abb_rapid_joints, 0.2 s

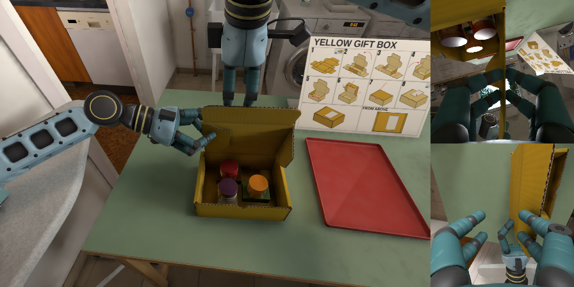R joints 121 19 -89 87 107 -98 -109, 467 -26 284, 23 0 -97, -97 2 -23, 46, tips 19 -31 131, 19 31 131, -19 31 131, -19 -32 130. L joints 62 56 -63 112 122 -45 -157, 459 30 163, 9 -92 -39, 96 -2 28, 0, tips 19 10 126, 19 -5 124, -19 -7 125, -19 10 126. Torso joints 593. Base. Head 2 47. Camera 130 4 493, 68 2 -73, 4 -100 0
T_ROB_R: MoveAbsJ [121.1,18.9,-88.9,86.9,106.6,-97.8,-109.4], vmax, fine, tool0;
T_ROB_R: g_MoveTo 46.4;
T_ROB_R: Set_thumb [18.8,-31.5,130.9];
T_ROB_R: Set_index [18.6,31.1,131.0];
T_ROB_R: Set_middle [-18.6,31.3,131.0];
T_ROB_R: Set_ring [-18.6,-31.7,130.5];
T_ROB_L: MoveAbsJ [61.7,56.2,-63.0,112.3,122.0,-44.6,-156.9], vmax, fine, tool0;
T_ROB_L: g_MoveTo 0.0;
T_ROB_L: Set_thumb [18.7,10.0,126.0];
T_ROB_L: Set_index [18.6,-5.1,124.5];
T_ROB_L: Set_middle [-18.6,-6.5,125.4];
T_ROB_L: Set_ring [-18.6,10.1,126.2];
Set_torso [593.2];
Set_base [0.0,0.0,0.0];
Set_head [2.2,47.1];

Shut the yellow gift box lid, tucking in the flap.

T_ROB_R: MoveAbsJ [117.7,19.3,-88.1,87.8,112.6,-100.1,-107.7], vmax, fine, tool0;
T_ROB_R: g_MoveTo 47.9;
T_ROB_R: Set_thumb [18.8,-31.6,130.3];
T_ROB_R: Set_index [18.6,32.2,130.8];
T_ROB_R: Set_middle [-18.6,32.2,130.9];
T_ROB_R: Set_ring [-18.6,-32.6,130.3];
T_ROB_L: MoveAbsJ [60.8,56.9,-62.8,113.7,120.9,-43.1,-158.3], vmax, fine, tool0;
T_ROB_L: Set_thumb [18.9,4.2,122.9];
T_ROB_L: Set_index [18.6,6.0,118.4];
T_ROB_L: Set_middle [-18.6,10.2,115.5];
T_ROB_L: Set_ring [-18.6,-8.2,116.7];
Set_base [0.1,0.0,0.0];
